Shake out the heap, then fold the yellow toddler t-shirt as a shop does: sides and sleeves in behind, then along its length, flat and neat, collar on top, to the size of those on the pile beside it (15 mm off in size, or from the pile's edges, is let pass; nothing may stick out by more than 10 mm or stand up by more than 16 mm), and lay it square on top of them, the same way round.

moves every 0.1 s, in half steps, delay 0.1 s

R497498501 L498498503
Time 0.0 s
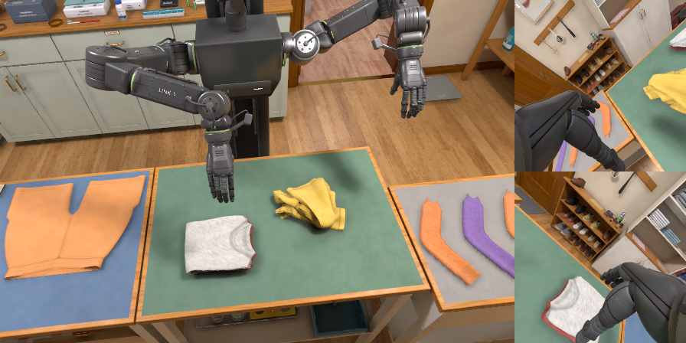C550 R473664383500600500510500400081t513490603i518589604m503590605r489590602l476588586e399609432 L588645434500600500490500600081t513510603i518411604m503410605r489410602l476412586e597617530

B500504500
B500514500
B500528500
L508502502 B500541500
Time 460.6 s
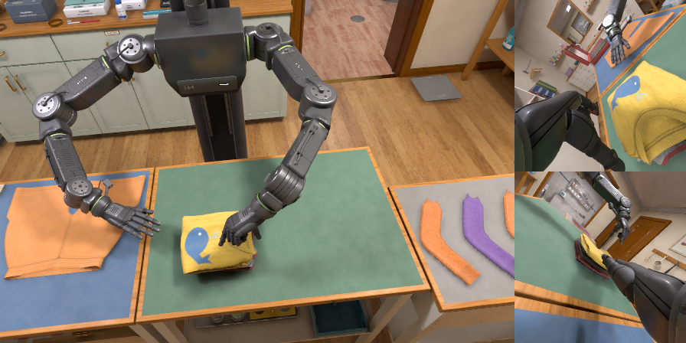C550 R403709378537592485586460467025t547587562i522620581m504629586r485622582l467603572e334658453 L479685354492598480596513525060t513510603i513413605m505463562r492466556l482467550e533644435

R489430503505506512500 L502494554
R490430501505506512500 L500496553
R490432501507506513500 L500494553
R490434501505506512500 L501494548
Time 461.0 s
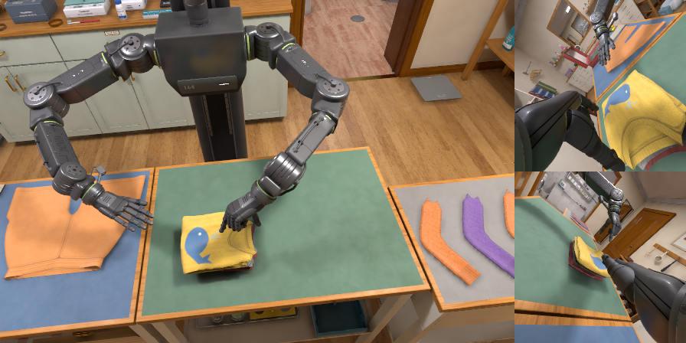C550 R400697378529595487587468462025t547587562i522620581m504629586r485622582l467603572e332650454 L478684363492597479596513525060t513510603i513413605m505463562r492466556l482467550e542643439

R493454501 L501496535
R496476503 L501498519
hold
hold
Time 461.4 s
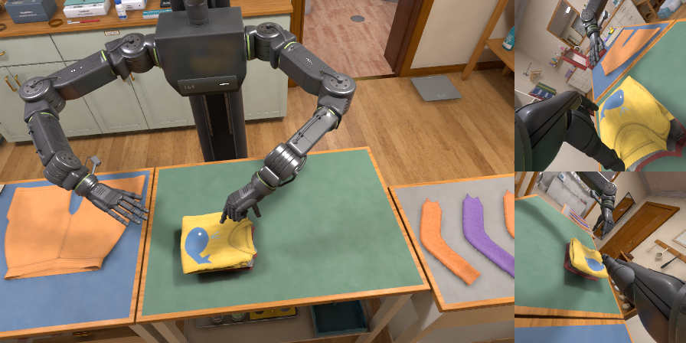C550 R399690378525596488587472460025t547587562i522620581m504629586r485622582l467603572e331646455 L478683369491598479596514525060t513510603i513413605m505463562r492466556l482467550e546643443

hold
hold
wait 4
L486500522496504503500
L471502543491508504500
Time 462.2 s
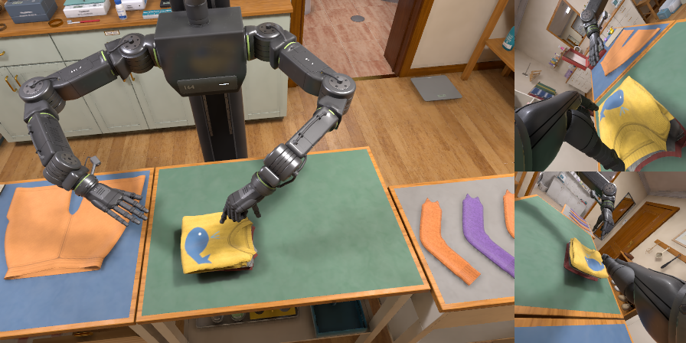C550 R399690378525596488587472460025t547587562i522620581m504629586r485622582l467603572e330646455 L478683369491598480596514525060t513510603i513413605m505463562r492466556l482467550e546643443

L461508558487510507500e521506516
L462512559486510508500
L465516554486510508500
L469520551486510508500
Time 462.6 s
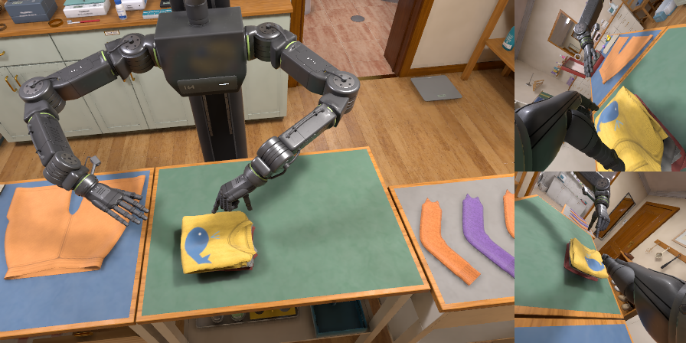C550 R399690378525596488587472460025t547587562i522620581m504629586r485622582l467603572e330646455 L472685377487595473597519518060t513510603i513413605m505463562r492466556l482467550e550643446

L471522548487510507500
L474526547487510507500
L478528543487510507500
L484532541490508506500
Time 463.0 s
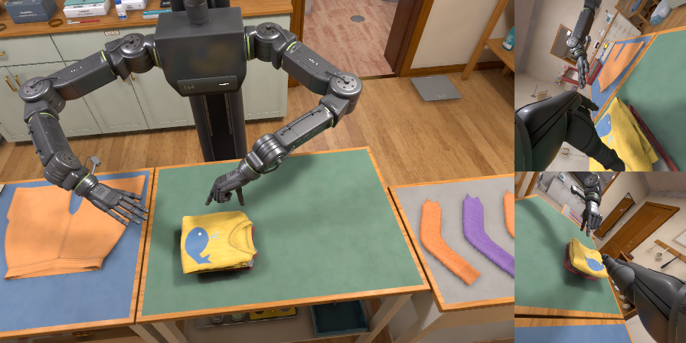C550 R399690378525596488587472460025t547587562i522620581m504629586r485622582l467603572e330646455 L466689385481592466597524511060t513510603i513413605m505463562r492466556l482467550e553647449

L485538540
L487546536498502503500e504518509
L491552525e498518503
L495554513
